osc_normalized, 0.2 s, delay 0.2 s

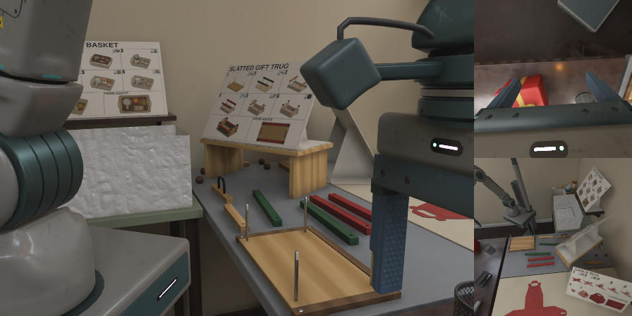R 497 -87 210, 0 -1 -100, -61 79 -1, 110. Base. Camera 436 -312 350, -31 93 -20, 95 32 -2

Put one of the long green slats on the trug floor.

[0.000, 0.000, 0.000, 0.000, 0.000, 0.000, -1.00, -0.006, 0.000, 0.039]
